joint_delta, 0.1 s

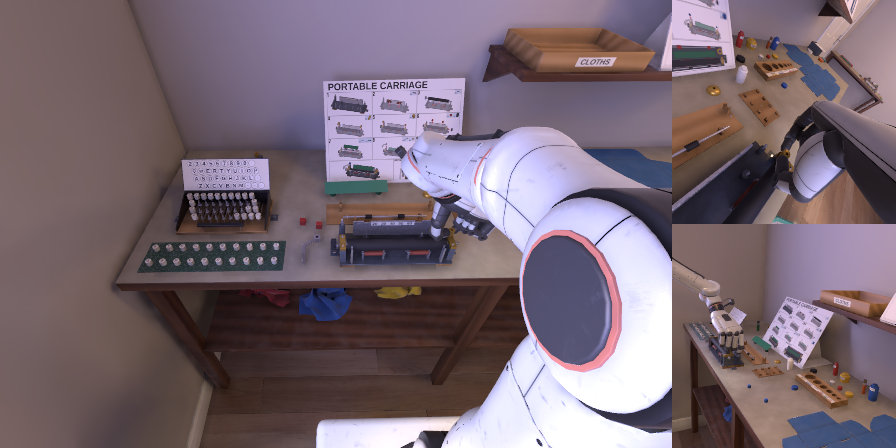R joints 2 0 121 -61 61 77, 539 -133 66, 1 1 -100, 34 -94 0, 1, tips 25 49 154, 27 80 156, 9 64 89, -14 61 80, -31 59 72. Torso joints 409. Base. Camera 22 155 628, 71 -2 -71, -2 -100 0

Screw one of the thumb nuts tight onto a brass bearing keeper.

R479554439478641579499t501510496i501492496m500500500r500500500l501499500 B500500500
